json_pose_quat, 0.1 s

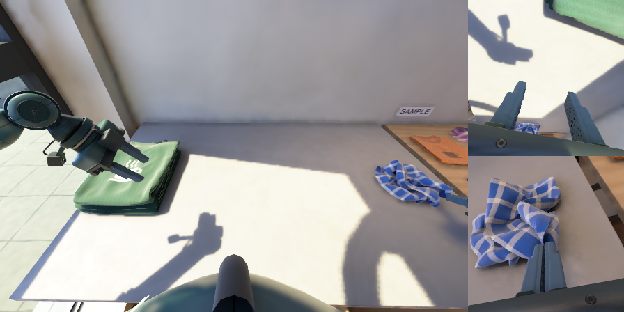R 454 -709 858, 81 -2 -58, -2 -100 -1, 2. L 432 236 1021, 18 -49 -85, 98 10 15, 50. Base. Head 0 41. Camera 113 0 1341, 75 0 -66, 0 -100 0
{"right": {"position": [0.454, -0.709, 0.858], "rotation": [0.003, 0.890, -0.012, 0.456], "gripper": 0.002}, "left": {"position": [0.432, 0.236, 1.021], "rotation": [0.243, 0.661, 0.699, -0.121], "gripper": 0.050}, "base": [0.000, 0.000, 0.000], "head": [-0.001, 0.722]}

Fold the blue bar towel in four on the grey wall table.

{"right": {"position": [0.457, -0.700, 0.891], "rotation": [0.003, 0.903, -0.002, 0.430], "gripper": 0.000}, "left": {"position": [0.432, 0.236, 1.020]}, "head": [-0.001, 0.723]}
